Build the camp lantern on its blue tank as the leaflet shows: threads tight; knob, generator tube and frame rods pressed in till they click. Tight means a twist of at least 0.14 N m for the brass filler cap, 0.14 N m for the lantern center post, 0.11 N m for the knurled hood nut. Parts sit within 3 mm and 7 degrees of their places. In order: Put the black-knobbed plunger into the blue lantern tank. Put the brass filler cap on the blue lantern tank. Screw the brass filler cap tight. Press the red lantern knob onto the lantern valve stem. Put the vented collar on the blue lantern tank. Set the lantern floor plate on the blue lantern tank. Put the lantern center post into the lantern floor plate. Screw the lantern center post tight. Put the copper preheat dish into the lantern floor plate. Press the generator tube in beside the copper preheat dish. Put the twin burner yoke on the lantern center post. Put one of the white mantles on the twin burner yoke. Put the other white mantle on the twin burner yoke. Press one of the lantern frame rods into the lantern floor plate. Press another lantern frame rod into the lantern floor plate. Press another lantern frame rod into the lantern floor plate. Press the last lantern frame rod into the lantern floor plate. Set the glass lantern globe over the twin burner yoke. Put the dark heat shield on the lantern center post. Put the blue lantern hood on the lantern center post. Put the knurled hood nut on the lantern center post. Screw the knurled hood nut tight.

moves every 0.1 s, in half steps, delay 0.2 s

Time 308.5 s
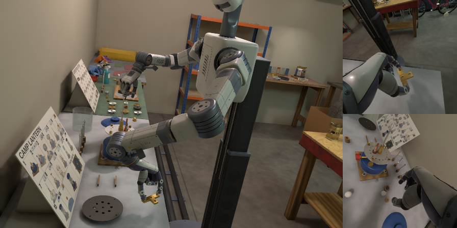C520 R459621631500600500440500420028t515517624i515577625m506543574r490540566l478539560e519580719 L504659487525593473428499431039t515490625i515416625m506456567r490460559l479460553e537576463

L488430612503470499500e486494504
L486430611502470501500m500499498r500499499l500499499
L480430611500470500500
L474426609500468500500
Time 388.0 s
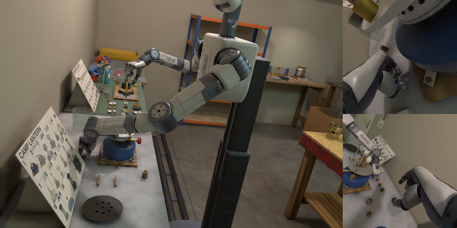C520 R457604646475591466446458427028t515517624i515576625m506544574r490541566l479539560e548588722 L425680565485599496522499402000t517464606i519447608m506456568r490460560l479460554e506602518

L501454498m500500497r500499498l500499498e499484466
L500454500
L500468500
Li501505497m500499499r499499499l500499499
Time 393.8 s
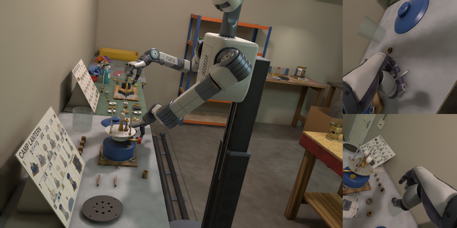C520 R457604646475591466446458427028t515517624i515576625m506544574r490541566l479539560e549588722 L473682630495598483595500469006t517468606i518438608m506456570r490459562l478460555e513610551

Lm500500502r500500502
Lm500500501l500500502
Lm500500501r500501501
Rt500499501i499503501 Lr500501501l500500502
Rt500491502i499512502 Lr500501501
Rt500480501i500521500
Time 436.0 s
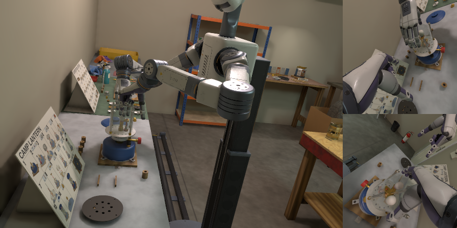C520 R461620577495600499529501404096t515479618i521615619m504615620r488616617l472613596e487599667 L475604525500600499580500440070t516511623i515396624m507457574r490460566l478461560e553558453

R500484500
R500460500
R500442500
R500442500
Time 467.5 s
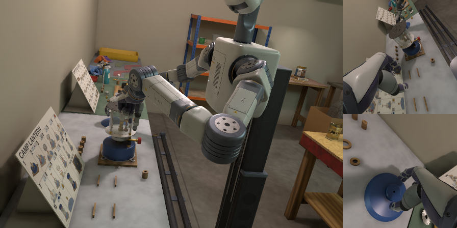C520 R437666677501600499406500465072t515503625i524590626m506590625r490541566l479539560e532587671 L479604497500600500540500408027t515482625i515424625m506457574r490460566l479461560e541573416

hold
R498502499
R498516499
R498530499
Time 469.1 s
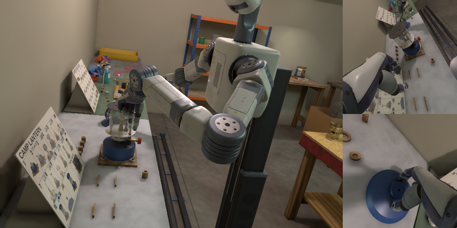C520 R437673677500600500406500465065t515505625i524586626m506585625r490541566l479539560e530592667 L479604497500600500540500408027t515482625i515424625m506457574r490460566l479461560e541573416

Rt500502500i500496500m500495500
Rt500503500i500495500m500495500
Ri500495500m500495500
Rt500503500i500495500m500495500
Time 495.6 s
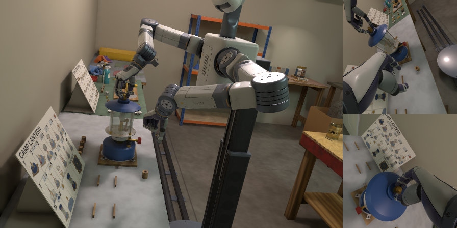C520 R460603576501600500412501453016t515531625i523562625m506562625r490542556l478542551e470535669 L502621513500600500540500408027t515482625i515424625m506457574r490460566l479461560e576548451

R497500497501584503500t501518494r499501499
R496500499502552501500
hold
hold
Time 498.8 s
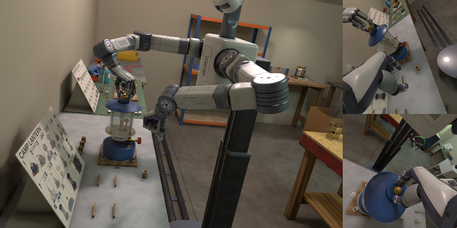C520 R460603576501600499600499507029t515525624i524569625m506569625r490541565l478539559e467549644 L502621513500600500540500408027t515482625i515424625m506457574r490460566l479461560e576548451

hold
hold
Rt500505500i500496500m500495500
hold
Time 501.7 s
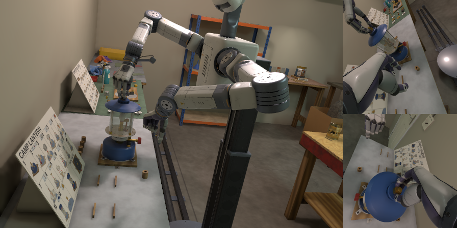C520 R460604576500600501465501406016t513529624i524560625m506561625r490543556l478542551e474526676 L502621513500600500540500408027t515482625i515424625m506457574r490460566l479461560e576548451

R500500500500586500500
R499500497500600500500
R499500497500608500500
R499500497502608501500e478508402
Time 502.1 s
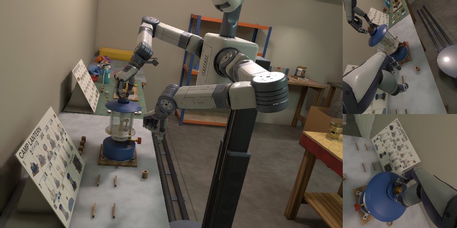C520 R460604576500600500422500438016t514530624i524561625m506561625r490543556l478542551e471533670 L502621513500600500540500408027t515482625i515424625m506457574r490460566l479461560e576548451

R499500497502592501500
R501500498502566501500t505516496m500491497
R500500500502536501500
hold
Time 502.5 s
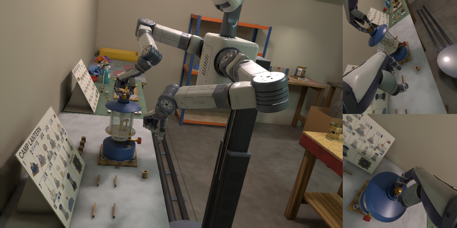C520 R459604576500600499400500502016t512529624i524560625m506561625r490543556l478542551e468535654 L502621513500600500540500408027t515482625i515424625m506457574r490460566l479461560e576548451

hold
R501500498
Rt502510498i499496499m500494498
R501500498501496498500t500502500i500499500m500499500
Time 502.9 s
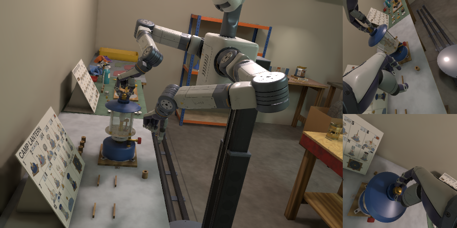C520 R459604576500600500401500511016t514529624i524560625m506560625r490543556l478542551e468535652 L502621513500600500540500408027t515482625i515424625m506457574r490460566l479461560e576548451

R501500498501484498500t500498500i500502500m500502500
R501500498500462500500t500496500i500504500m500504500e504490531
R501500498500434500500t501495500i500507500m500507500r500499501l500499501
R500500500500410500500t501496500m500507499r500499502l500500503e515494581
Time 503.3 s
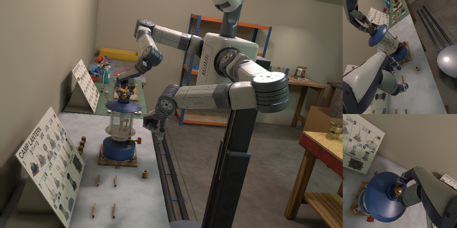C520 R459604576500600500400500503020t513527624i524561625m506562626r490543556l478542551e468534656 L502621513500600500540500408027t515482625i515424625m506457574r490460566l479461560e576547451

R501502503501396498500t501500500m500504500r500499505l501498505
R501500504498396499500i499502500r500499504l501499503e524494580
R499500502498402499500r500499506l501498505e523474558
R500500500498414499500r500499505
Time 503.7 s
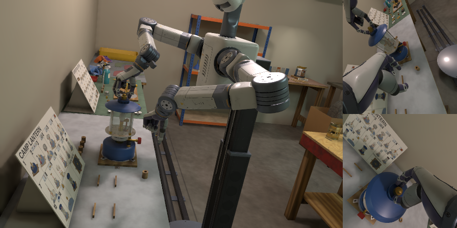C520 R460604576500600501418501443030t514524624i524568625m506569625r490542559l478540555e471533672 L502621513500600500540500408027t515482625i515424625m506457574r490460566l479461560e576548451

R501498498498428499500r500499505
R498498499498434499500r500500502l500500501
R497498501500436500500r500500501l500500501
R497500501500436500500e496524501
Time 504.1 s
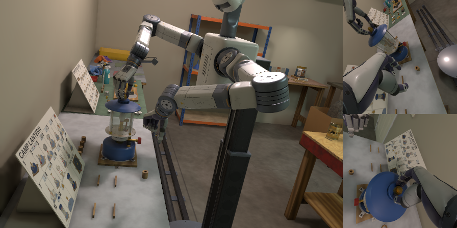C520 R460604576500600501464501407029t515525624i523569625m506569626r490540565l479539559e474529677 L502621513500600500540500408027t515482625i515424625m506457574r490460566l479461560e576548451

R499502502500436500500
R500500500498432499500
R500500500501420498500e484562473
R500500500501406498500
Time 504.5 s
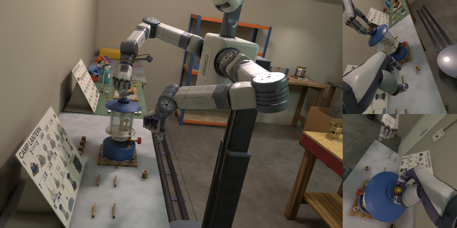C520 R460604576499600501508501400029t515525624i523569625m506569626r490540566l478539560e473537677 L502621513500600500540500408027t515482625i515424625m506457574r490460566l479461560e576548451

R501500498500394500500e479542432
R501502498500390500500
R501500498500386500500e481512399
R502502501500386500500
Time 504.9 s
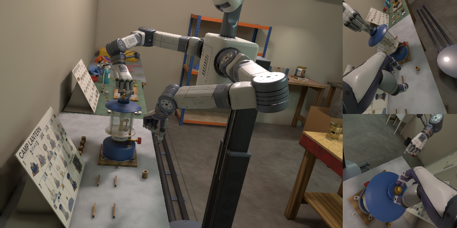C520 R460604576500600500570500428029t515525624i523569625m506569626r490540566l478539560e468547664 L502621513500600500540500408027t515482625i515424625m506457574r490460566l479461560e576547451

R500500500502400501500
R500500500504418501500e499492422
R497500501503448503500
R497500501501476503500
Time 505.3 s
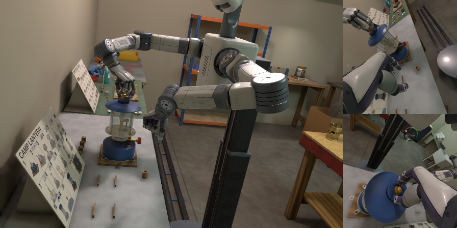C520 R460604576501600499600499494029t515525624i523569625m506569626r490540566l478539560e467548645 L502621513500600500540500408027t515482625i515424625m506457574r490460566l479461560e576548451

hold
hold
hold
hold
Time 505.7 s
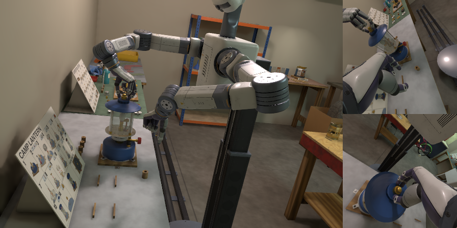C520 R460604576500600499599500512029t515525624i523569625m506569626r490540566l478539560e467547643 L502621513500600500540500408027t515482625i515424625m506457574r490460566l479461560e576548451

Rt500505500i500496500m500494500
hold
Rt500505500i500495500m500494500
Rt501500500i500495500m500494500
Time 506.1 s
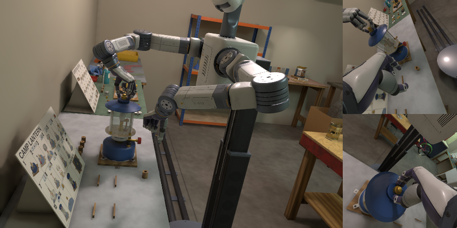C520 R460604576500600500599500512025t515527624i523567625m506566626r490540566l478539560e467547643 L502621513500600500540500408027t515482625i515424625m506457574r490460566l479461560e576548451

Rt500499500i500495500m500499499
Rt500502500i500499500m500498499
Rt501510498i500498499m500496498r500500499l500500499
Rt501515496i499496498m499493497r500500497l501500497
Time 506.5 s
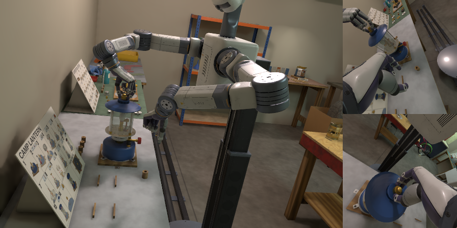C520 R460604576500600500599500512021t515527625i524562626m507563626r490540566l478539560e467547643 L502621513500600500540500408027t515482625i515424625m506457574r490460566l479461560e576548451

R500500500500508500500
R500500500500532500500i499494498m500492497r500500497l501501497
R502500501500560500500r500500497l501501497
R502500501500588500500m500493498e502498581
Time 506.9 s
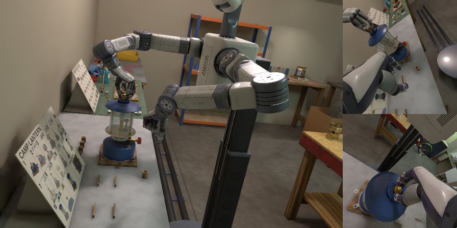C520 R460604576500600500600500507017t515530624i524563625m506562625r490540563l479539557e467547645 L502621513500600500540500408027t515482625i515424625m506457574r490460566l479461560e576548451

R502500501500606500500r500500497l500500498
R500500500498614499500t502515496i499494499m499493498r500500497l500500498e515490606
R500500500498616499500t502517495i499493498m500492497l500500498
R500500500497612501500t503518495m500492497r499501498l500501498e523460584
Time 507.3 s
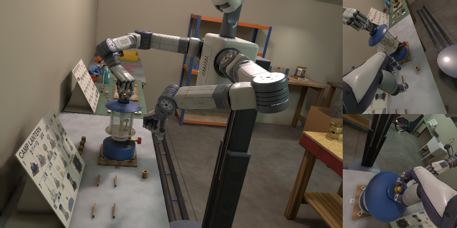C520 R460604576499600501584501445017t514530624i524562625m506562625r491540560l479540554e468547663 L502621513500600500540500408027t515482625i515424625m506457574r490460566l479461560e576548451

R501500498497606501500i498492498e523432563
R501500498498588499500
R501500498500572500500r500501499l500501499
R501500498500562500500e513420492
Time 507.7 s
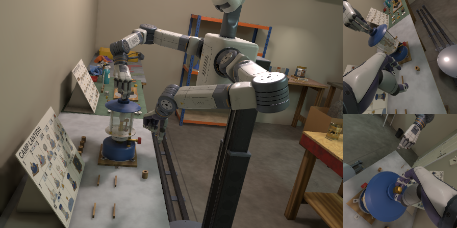C520 R460604576500600500521501402017t514530624i524562625m506561625r490541557l479541552e473535676 L502621513500600500540500408027t515482625i515424625m506457574r490460566l479461560e576547451

R501500498500560500500e512426483
R501500498500560500500t502514496i499495498m500494498r500501499e508458490
R501500498500558500500e499508504
R501500498500558500500t503516495i499494498m500493497r500501499e491542508
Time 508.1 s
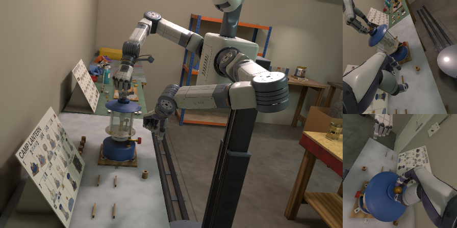C520 R460604576500600501477501403017t514530624i523561625m506561625r490542556l478542551e475523674 L502621513500600500540500408027t515482625i515424625m506457574r490460566l479461560e576548451

R501502498500566500500t504518494m499491496e485566501
R499502497500584500500e480568478
R499500497500602500500i499493498
R499500497502612501500m500492497e475516418
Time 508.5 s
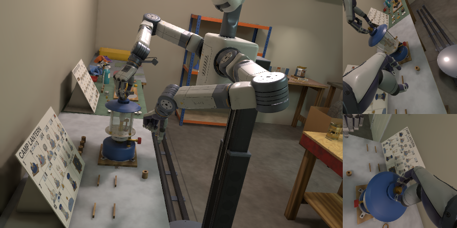C520 R460604576500600500436500423017t514530624i524562625m506561625r490543556l478542551e472533674 L502621513500600500540500408027t515482625i515424625m506457574r490460566l479461560e576548451

R499500497502610501500
R499500497502594501500
R498500499502570501500
R498500499502538501500e496504456
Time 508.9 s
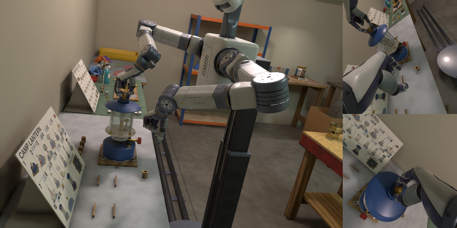C520 R460604576500600499401500488016t513530624i524561625m506561625r490543556l478542551e468537658 L502621513500600500540500408027t515482625i515424625m506457574r490460566l479461560e576548451

hold
hold
Rt505518495
Rt504512497i499495498m500495498
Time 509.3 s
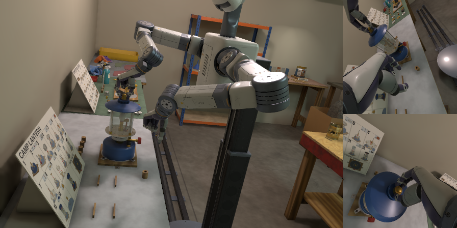C520 R460604576499600500401499511016t513530624i524561625m506561626r490543556l478542551e467537653 L502621513500600500540500408027t515482625i515424625m506457574r490460566l479461560e576547451

R498500499501498498500t501503500i500499500m500499500
R498500499501488498500t500499500i500502500m500502500
R499500497501464498500t500497500i500504500m500504500
R499500497503438499500t500495500i500507500m500507500r500500501l500500501e508492553
R499500502501412498500t501495499m500507499r500500503l500499504
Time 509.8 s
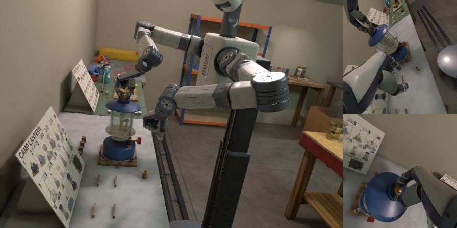C520 R459604576500600500400500505020t513528625i524562625m506563626r490543556l478542551e468537656 L502621513500600500540500408027t515482625i515424625m506457574r490460566l479461560e576547451

R501500503500398500500t502497499m500504499r500499503l500499503e521490596
R501500504500398500500t502500500m500501500r500498507l501498505
R501500503500402500500r500499504l500499503e522478560
R499500502498414499500r500500504l500500503
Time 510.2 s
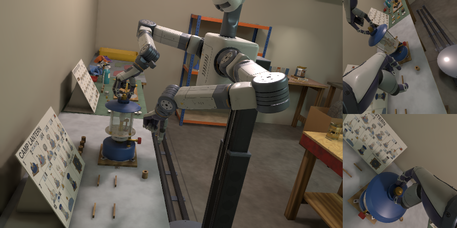C520 R460604576500600501417500444031t514523624i524569625m506570625r490542559l478541554e471535672 L502621513500600500540500408027t515482625i515424625m506457574r490460566l479461560e576548451

R498498499498424499500t500501500r500500502l500500502
R498500499499432497500r500500502
R497500501499432497500r500500502
R497500501498434499500r500500502l501500501e496518499
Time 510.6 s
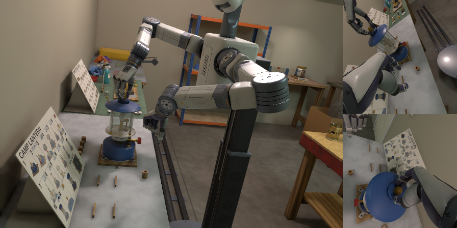C520 R460604576500600501463501407030t515524624i524569625m506569625r490541564l478540558e474532678 L502621513500600500540500408027t515482625i515424625m506457574r490460566l479461560e576548451

R500500500500432500500
R500500500500430500500r500499501
R502502501500416500500l500499501
R500500500500404500500e481550449
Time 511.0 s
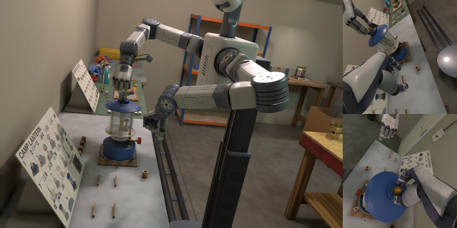C520 R460604576500600501510501400030t515524624i524569625m506569625r490541566l479540559e472539677 L502621513500600500540500408027t515482625i515424625m506457574r490460566l479461560e576548451

R500500500500394500500
R499500497500390500500e479524411
R501500498500386500500
R500500500502386501500e488502392
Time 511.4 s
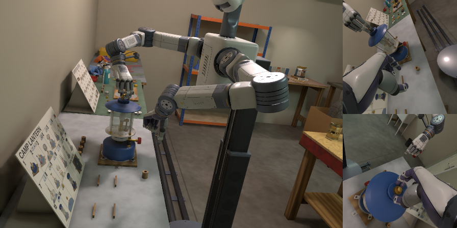C520 R460604576500600500571500429030t515524624i524569625m506569625r490540566l479539560e468548664 L502621513500600500540500408027t515482625i515424625m506457574r490460566l479461560e576548451

R500500500502402501500
R500500500502422501500
R499500502502450501500
hold
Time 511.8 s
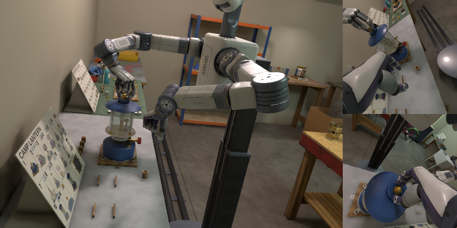C520 R460604576501600499600499496030t515524624i524569625m506569625r490540566l479539560e467549645 L502621513500600500540500408027t515482625i515424625m506457574r490460566l479461560e576548451

hold
hold
Rt500503500i500496500m500496500
Rt500504500i500495500m500495500
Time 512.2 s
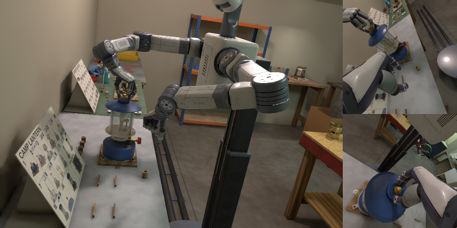C520 R460604576500600499599500511030t515524624i524569625m506569625r490540566l479539560e467549643 L502621513500600500540500408027t515482625i515424625m506457574r490460566l479461560e576548451

Rt500504500i500495500m501495500
Rt500504500i500495500m501495500
Rt500499500i500495500m500495500
Ri500497500m500497500
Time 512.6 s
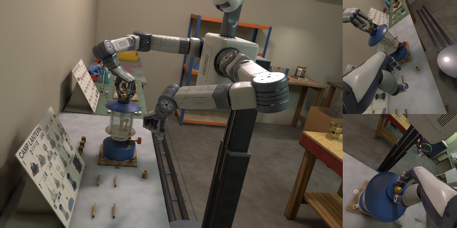C520 R460604576500600500599500511022t515528624i524564625m506564626r490540566l479539560e467548643 L502621513500600500540500408027t515482625i515424625m506457574r490460566l479461560e576548451

Rt500506499i499498499m500497499r500500499l500500499
Rt501514496i499496498m500495497r500500497l501500498
R498502499500502500500t502519494i498493497m499493496l501500497
R498502499500522500500t502517495r500500497e500494519
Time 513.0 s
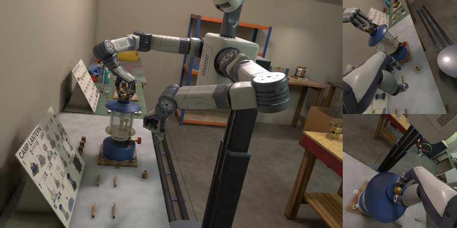C520 R460604576500600500599500511020t515528624i524562626m507562626r490540566l479539559e467548643 L502621513500600500540500408027t515482625i515424625m506457574r490460566l479461560e576548451

R500500500500548500500t501516495i499491497m499491496r500500497l501500497
R502500501499578502500r500500497
R500500500500600500500r500500497l501500498e506500595
R500500500500612500500i498492498r500500497l500500498
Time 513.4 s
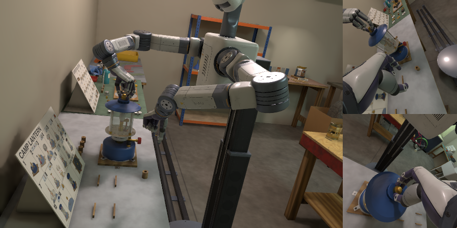C520 R460604576500600500599500488017t515530624i524562625m506562625r491540562l479539556e467548651 L502621513500600500540500408027t515482625i515424625m506457574r490460566l479461560e576547451

R500500500500616500500e518484605
R501500498497614501500e523472596
R501500498497608501500m500493497r499501498l500501498e523446571
R501500498498596499500e521428549
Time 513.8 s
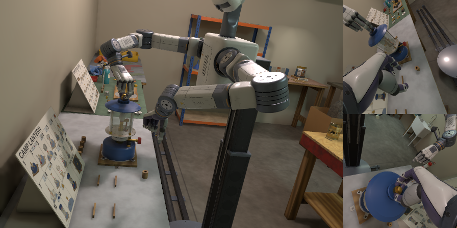C520 R460604576500600501561501421017t514530624i524561625m506561625r491540559l479539553e470545671 L502621513500600500540500408027t515482625i515424625m506457574r490460566l479461560e576547451

R499500497498578499500
R499500497500566500500
R499500497500562500500t504517496r500502499l500501499
R501500498500560500500e508452490
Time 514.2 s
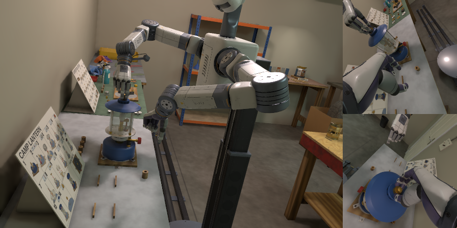C520 R460604576500600500501500400017t514530624i524561625m506561625r490540557l479540552e474531677 L502621513500600500540500408027t515482625i515424625m506457574r490460566l479461560e576548451

R501500498500560500500e501496498
R501502498500558500500e493538508
R501502498500564500500e488550498
R498502499500578500500
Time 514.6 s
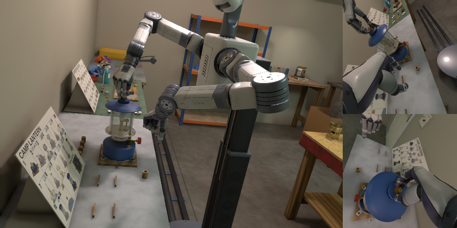C520 R460604576500600501460501408016t514530624i524561625m506561625r490542556l478541551e474528676 L502621513500600500540500408027t515482625i515424625m506457574r490460566l479461560e576548451

R499502497500594500500
R499502497502606501500
R499502497502610501500e476508408
R497500497502600501500
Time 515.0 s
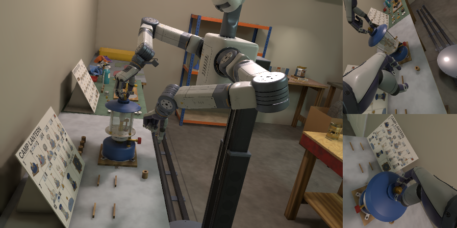C520 R460604576500600500416500445016t514530624i524561625m506562625r490542556l478541551e470534668 L502621513500600500540500408027t515482625i515424625m506457574r490460566l479461560e576548451

R498500499502584501500
R498500499502552501500
hold
hold
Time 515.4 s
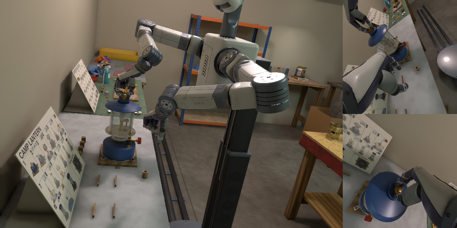C520 R460604576500600499400500507016t513530624i524561625m506562625r490542556l478541551e468536654 L502621513500600500540500408027t515482625i515424625m506457574r490460566l479461560e576548451

R498500499503498499500t505515496m500494498r500501499l500501500
R498500499503490499500t502506498i499497499m500498499
R498500499500470500500t500499500i500501500m500501500r500499500l500499500e504492527
R498502499500444500500t500497500i500503500m500503500r500499500l500499500
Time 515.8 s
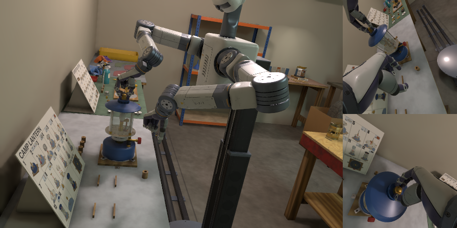C520 R460604576500600500400500510017t514530624i524561625m506562625r490543556l478541551e468536653 L502621513500600500540500408027t515482625i515424625m506457574r490460566l479461560e576548451

R500502500501416498500t500496500i500505500m500505500
R502502501501398498500t501496500i500507500m500506500r500499502l500500502e519496589
R501500503500396500500i500505500r500499506l501499505
R499500502498402499500t501499500m501502500r500499505l501499504e523478565
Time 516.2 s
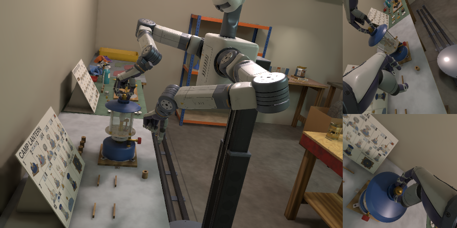C520 R460604576501600501407501464025t513525624i524565625m505566625r490542556l478541551e470535667 L502621513500600500540500408027t515482625i515424625m506457574r490460566l479461560e576548451

R499500502498412499500t501501500l501498504
R500498500498424499500r500500502l500500504
R500500500500432500500r500500502
R498500499500434500500r500500502
